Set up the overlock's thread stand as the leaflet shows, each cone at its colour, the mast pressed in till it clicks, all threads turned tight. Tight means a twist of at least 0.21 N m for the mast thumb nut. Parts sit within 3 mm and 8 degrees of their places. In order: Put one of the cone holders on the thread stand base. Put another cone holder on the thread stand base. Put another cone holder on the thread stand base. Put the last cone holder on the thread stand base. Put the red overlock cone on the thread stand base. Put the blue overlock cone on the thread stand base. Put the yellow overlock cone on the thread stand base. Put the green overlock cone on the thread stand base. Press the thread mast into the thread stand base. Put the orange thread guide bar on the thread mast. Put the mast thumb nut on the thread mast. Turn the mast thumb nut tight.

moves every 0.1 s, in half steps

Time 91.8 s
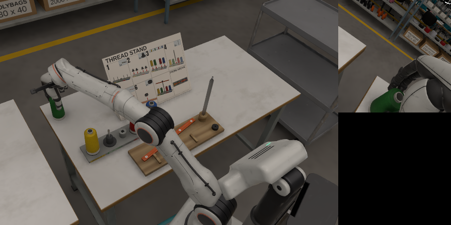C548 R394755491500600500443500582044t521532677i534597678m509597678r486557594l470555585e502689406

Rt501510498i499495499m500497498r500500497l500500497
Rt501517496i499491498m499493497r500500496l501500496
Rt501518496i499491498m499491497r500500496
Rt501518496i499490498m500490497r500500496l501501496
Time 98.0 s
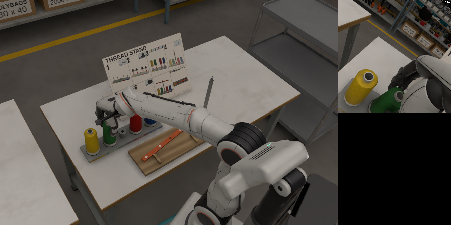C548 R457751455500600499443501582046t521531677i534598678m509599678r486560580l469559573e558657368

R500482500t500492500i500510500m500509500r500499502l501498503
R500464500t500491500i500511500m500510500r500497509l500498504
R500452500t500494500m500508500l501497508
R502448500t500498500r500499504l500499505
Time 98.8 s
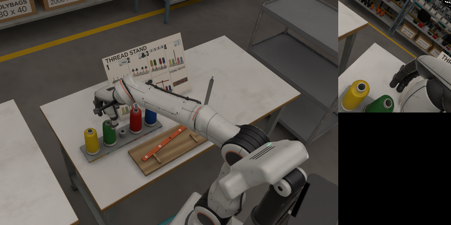C548 R457737455499600499443501582066t521522677i533610678m509610678r486557591l469556582e560657366

Rr500500503
Rl500499502
hold
Rt500496501i499506501m500494497
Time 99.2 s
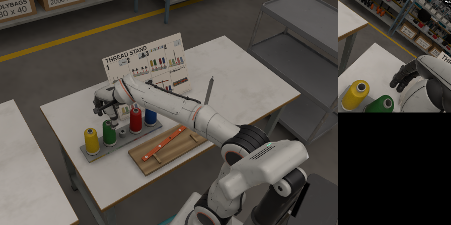C548 R457737455500600499443501582066t521522677i533610678m509610678r486557594l469555585e560657366

Rt500485502i496517502m498471482l501500500
Rt501478501i494530500m498460460
Rt500470498i491527497m500464442
Ri492517496m501484452
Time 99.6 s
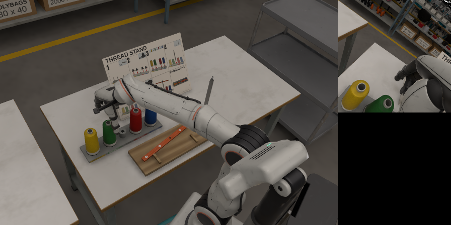C548 R457737455500600499443501582090t521491677i525643678m507563622r486557594l470555585e560657366

Rt500487497i497508497m501498477
Ri498503499m501499491
hold
Ri499500500
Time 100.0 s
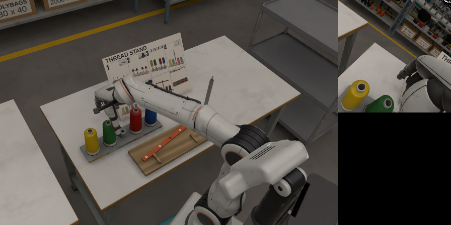C548 R457737455500600499443501582099t521484675i521648676m509562606r486557594l470555585e560657366

hold
hold
hold
R519488508t500510502i500489502
R541476517t500515502i500484502
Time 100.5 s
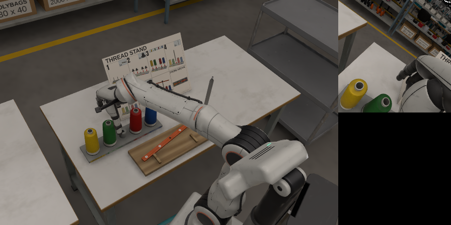C548 R459736455500600499443501582095t522487676i522645677m509562606r486557594l470555585e561657366

R560462524t500515501i500485501
R570456527t500510500i500488500
R579450532502500500500t500510500i500489500
R583448533t500511500i500489500
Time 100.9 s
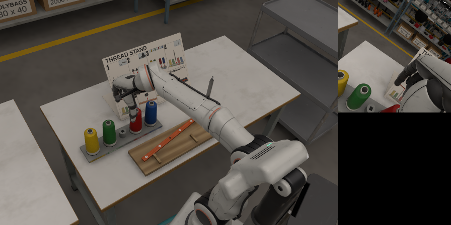C548 R476726462499600500443500582064t522507677i522623678m509562606r486557594l470555585e566658359

R583448533t500510500i500489500
R583448533500498498500t500509500i500489500
R583448533t500509500i500488500
R583448533t500509500i500489500
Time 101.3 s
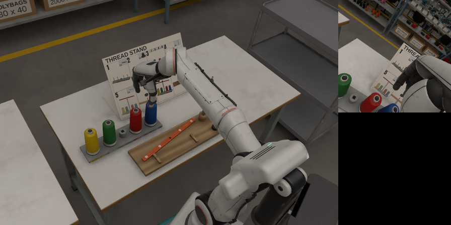C548 R494714469498600499442500581044t522519677i522608678m509561606r486557594l470555585e566659354

R583450535t500509500i500495500
R585452535t500510500i500496500
R587456535t500501499i500495499m500500499r500500499
R590460536t500506498i500489498m500500497r500500497l500500497
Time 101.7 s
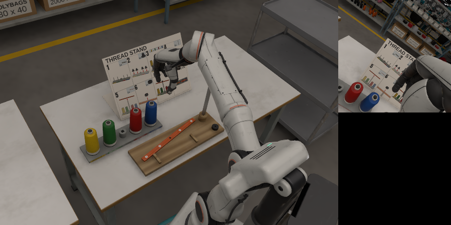C548 R513704476498600499442500581032t522527676i522601678m509561605r486557593l470555584e562659353

R590468536501500496500t499500500i499500500m500501500r499500500l501500500
R594474538t500507500i500497500m500501500r500500499l500500499
R594482538t500500501i500504501m500500502r500500502l500500502
R596488540t500501500l500500501
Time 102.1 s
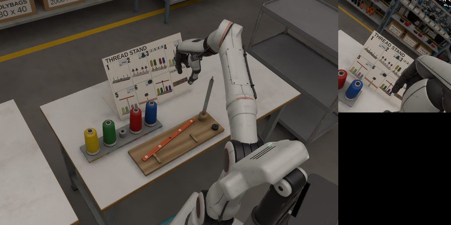C548 R531699483499600500442499581027t522532676i522599678m509562604r486557593l470555584e559658358

R594496538t500499500m500500501
R594500538500500498500
R590500536
R581500532
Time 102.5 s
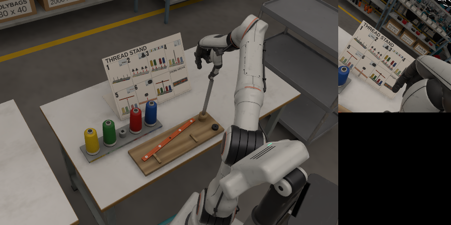C548 R552698491499600500441499581029t521531676i522602678m509562605r486557594l470555585e558657367

R566500523500500498500
R545500516
R523500509
hold
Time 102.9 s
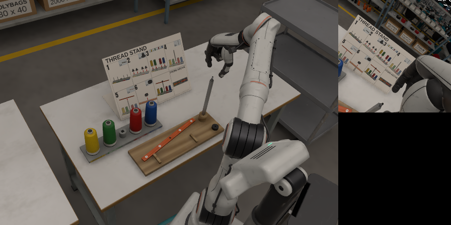C548 R563698495499600500441499581029t521531676i522602678m509562605r486557594l470555585e560658374

hold
hold
hold
hold
R498500498
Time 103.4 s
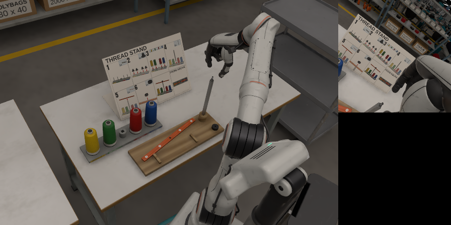C548 R562699495500600500441500581029t521531676i522602678m509562605r486557594l470555585e560658374

hold
R498498498
hold
hold
R497520492t500503500i499497500
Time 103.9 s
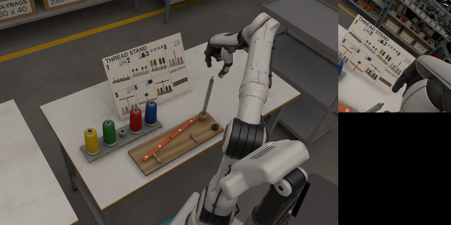C548 R562699495500600500441500581029t521531676i522601678m509562605r486557594l470555585e560658373

R496540488t500505500i499495500
R497552490i500494500
R499554494t500504500i500494500
R499548496t500503500i500494500
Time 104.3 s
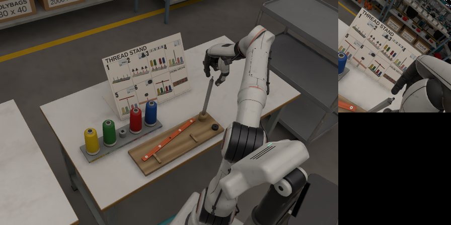C548 R562709493500600500441500581021t522536676i522596678m509561605r486557594l470555585e559657370

R500536498t500503500i500494500
R500518498t499504500i500494500
Ri500494500
Rt500504500i501493500
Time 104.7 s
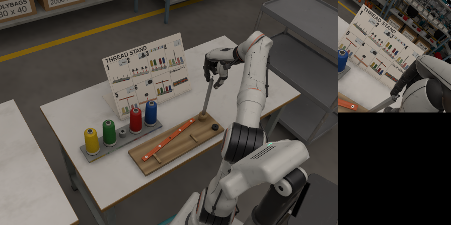C548 R562714493500600500441500581013t521541676i522588679m509562605r486557594l470555585e559657369

Rt500504500i500493500
Rt500504500i500493500
Rt500504500i501493499
Rt500504500i501493499
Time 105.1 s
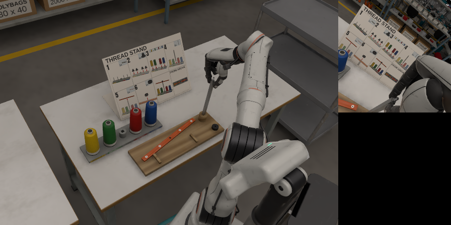C548 R562714493500600500441500581002t521546677i523578678m509562605r486557594l470555585e559657369

Rt500504500i501494500
Rt500504499i500496499
Rt501515496i502486494m500500497r500501496l501501497
Rt503525491i505476488m500499495r500500496
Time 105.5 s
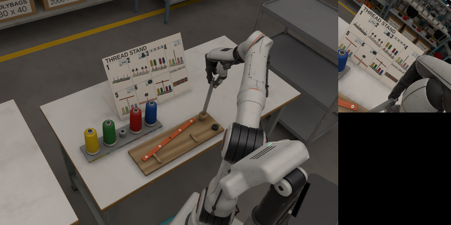C548 R562714493500600500441500581000t521547677i524575679m509562603r486558592l470556583e559657369

Rt503529489i505475487m500500495r500500496l501501496
Rt503529490i503472487m500500495r500500496l501501496
R500498498t501527491i500470487m500500496r500500496
Rt505527491i505471487m500500496r500501496l500501497
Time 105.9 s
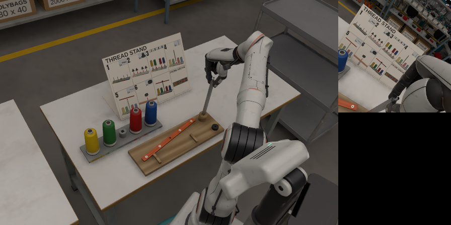C548 R562714493500600500441500581000t520550676i523576678m509561597r486557587l470557578e559657369

Rm500500496r500501496l500500497
R500496500m500500496r500501496l500501497
R500478500m500500496r499501496l500501497
R500460498
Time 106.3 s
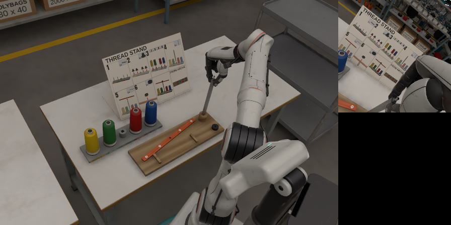C548 R562711493500600500441500581000t520549676i523576678m509562592r486559582l469559574e559657369

R498448498m500501497r499502498l500501498
R498446498
R494448497m500502498r500502498
R485452490
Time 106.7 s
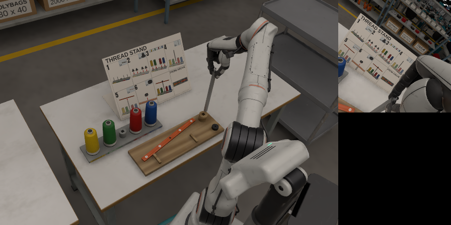C548 R561700492500600500441500581000t520549676i523576678m509564589r486561580l469560573e559657370

R467456478
R449460466
R430462457
R418464448
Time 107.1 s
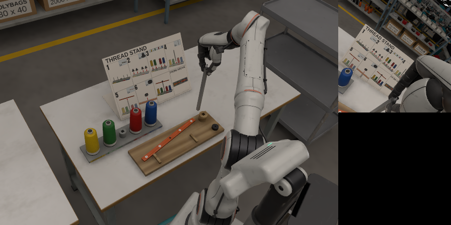C548 R551693486500600500441500581000t520549676i523576678m509564589r486561579l469560572e558657364

R414466443
R414466443
R414466447
R414468447t506528490
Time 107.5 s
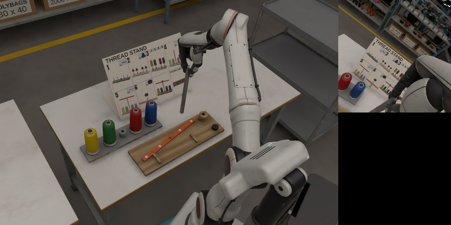C548 R531685474501600501442500581000t520549676i523576678m509564589r486561579l469560572e559659353

R411470451
R407472456
R403478467498498502500
R400482475
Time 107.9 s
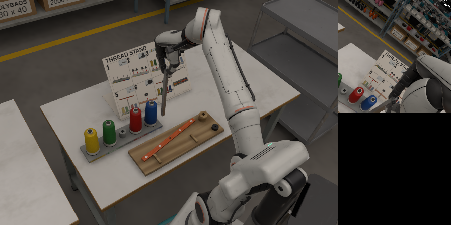C548 R508679464501600500442500581000t520549676i523576678m509564589r486561579l469560572e564659352

R397488486
R396494494
R395504502
R398518506
